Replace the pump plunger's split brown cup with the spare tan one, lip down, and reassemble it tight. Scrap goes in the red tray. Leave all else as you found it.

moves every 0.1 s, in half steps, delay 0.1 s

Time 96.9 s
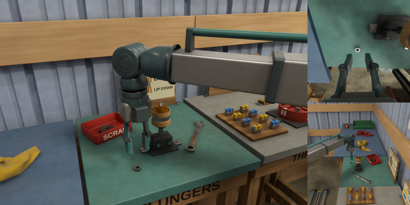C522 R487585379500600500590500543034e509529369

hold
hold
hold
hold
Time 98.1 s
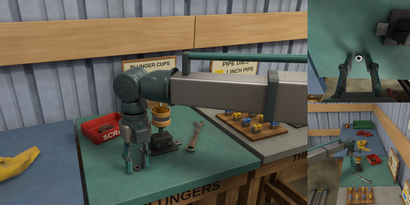C522 R486598379500600500590500544034e509540369

hold
hold
hold
hold
hold
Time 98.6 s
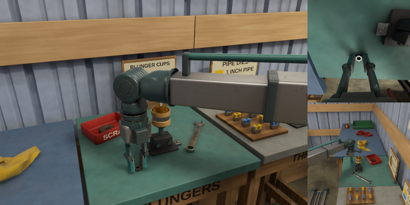C522 R486598379500600500590500544016e509540369

hold
hold
hold
hold
R500472500
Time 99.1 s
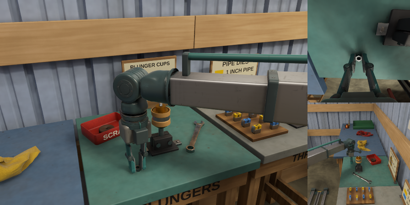C522 R486598379500600500590500544016e509540369

R501442502
R508410510500496500500
R513392520500490500500
R524386535500484500500
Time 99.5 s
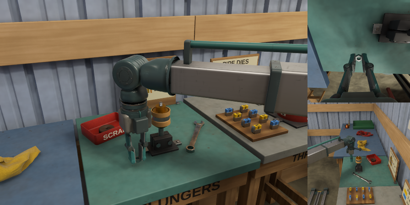C522 R487588379500600500590500544016e509534369

R531386547500480500500
R535390556500476500500
R537392559500474500500
R539396563500474500500
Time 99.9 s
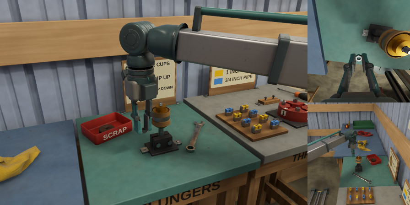C522 R491570387500600500584500554016e513518375

R545404569500474500500
R549428576500474500500
R551458579501476497500
R539494563501482497500
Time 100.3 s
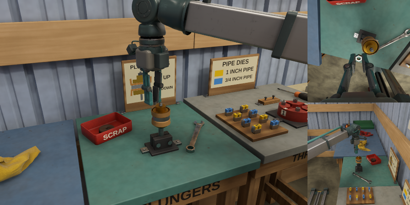C522 R500555400499600500574501567016e521502387

R528520542
R514524522500494500500
hold
hold
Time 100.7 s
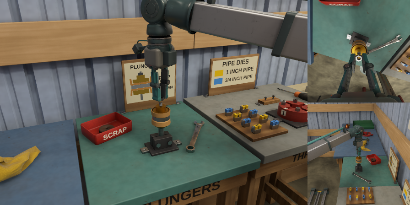C522 R503557405500600500571500571016e523504392

R500502500
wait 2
R499506498
R499512498
R499516498
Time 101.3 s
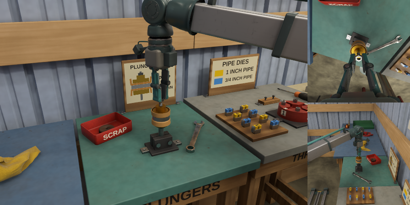C522 R503558405500600500570500571016e524505392

R500516500
R500512500
hold
hold
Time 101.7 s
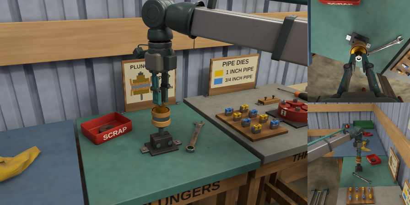C522 R503560405500600500570500571016e524507392

R500504500500544500500
R500504500500590500500
R500504500500626500500
R499504498500640500500
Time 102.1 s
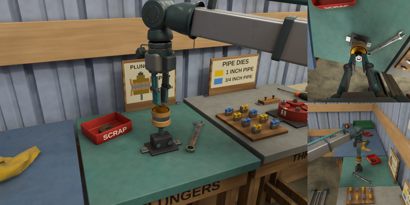C522 R503560405500600500587500549016e524507392

R499504498500644500500
R499504498500644500500
R499504498500646500500
R499504498500646500500
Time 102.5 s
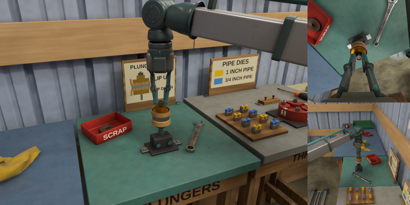C522 R503560405500600500596500473016e524507392

R499502498500646500500
R499502498500646500500
R497502499500646500500
R497502499500646500500
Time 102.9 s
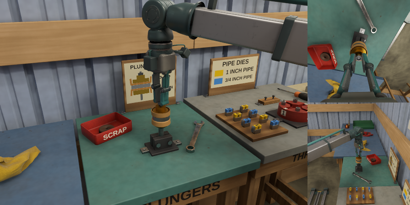C522 R503560405500600500556500417016e524507392

R497502499500646500500
R497502499500646500500
R497502499501646502500
R498502501501646502500
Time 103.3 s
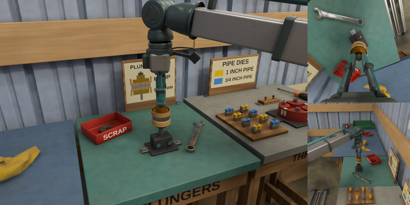C522 R503560405501600500469500405016e524507391

R498502501501646502500
R498502501500646500500
R498502501500644500500
R498502501500644500500
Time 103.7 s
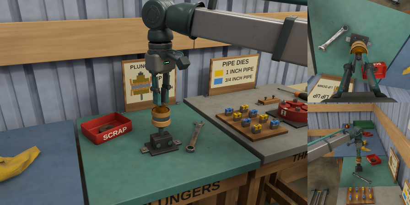C522 R503560405500600500410500457016e524507391

R498502501501644502500
R499502503501646502500
R501502502500646500500
R501502502500646500500
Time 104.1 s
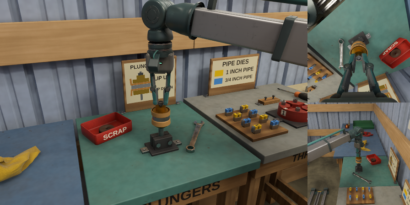C522 R503561405500600500403500525016e524507391

R501502502500644500500
R501502502500638500500
R501502502500600500500
hold
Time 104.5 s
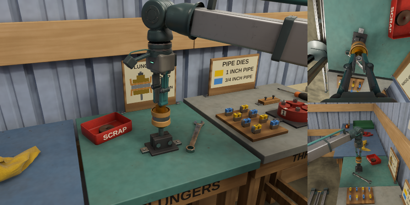C522 R503561405500600500451500587016e524507392

R503502501500524500500
hold
hold
hold
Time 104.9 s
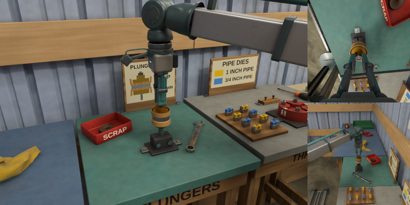C522 R503561405500600500474500597016e524507392

hold
R503502501500498500511
hold
hold
hold
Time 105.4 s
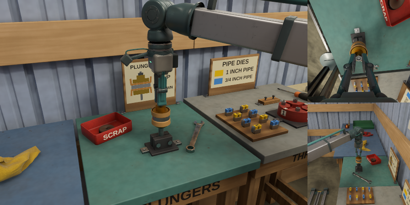C522 R503561405500600500474500597016e524508392

hold
hold
R499500498500476500500
R499500498500434500500
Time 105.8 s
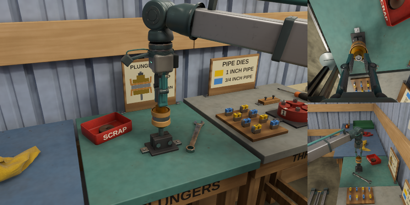C522 R503561405500600500473500596027e524508392

R499500498500394500500
R500500500500370500500
R500500500500360500500
R500500500500356500500
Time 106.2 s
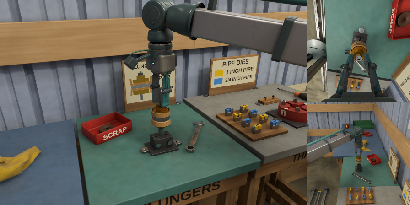C522 R503561405500600500433500574027e524508392

R500500500500356500500
R500500500500354500500
R500500500500354500500
R500500500500354500500
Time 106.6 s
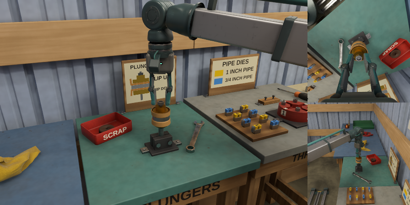C522 R503561405500600500400500504027e524508392

R500500500500356500500
R500500500500356500500
R500500500500356500500
R500500500500356500500
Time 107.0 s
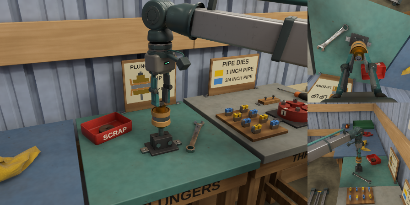C522 R503561405500600500436500424027e524508392

R500500500500356500500
R500500500500356500500
R500500500500354500500
R500500500500354500500
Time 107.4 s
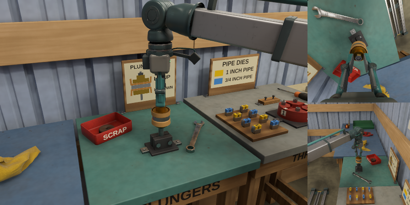C522 R503561405500600500510500401027e524508392

R500500500500354500500
R500500500500356500500
R500500500500356500500
R500500500500356500500
